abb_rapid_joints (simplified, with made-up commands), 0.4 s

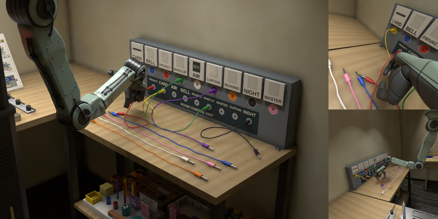R joints -13 12 97 23 -78 -13, 587 233 851, -13 21 -97, 84 54 0, 12, tips 22 34 129, 23 78 131, 8 52 90, -14 49 80. Torso joints 666. Camera -502 -1263 1620, 60 70 -39, 76 -66 0
MoveAbsJ [-13.1,12.2,97.2,23.4,-77.6,-13.4], v10, fine, tool0;
g_MoveTo 11.8;
Set_thumb [21.7,34.4,128.7];
Set_index [23.3,78.1,130.6];
Set_middle [8.3,52.5,89.5];
Set_ring [-13.8,48.8,79.7];
Set_torso [665.9];

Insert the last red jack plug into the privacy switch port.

MoveAbsJ [-12.7,10.9,98.1,23.1,-76.4,-10.1], v20, fine, tool0;
g_MoveTo 12.0;
Set_thumb [21.8,34.3,128.7];
Set_index [23.4,77.8,130.6];
Set_middle [8.3,52.5,89.7];
Set_ring [-13.8,48.7,80.6];
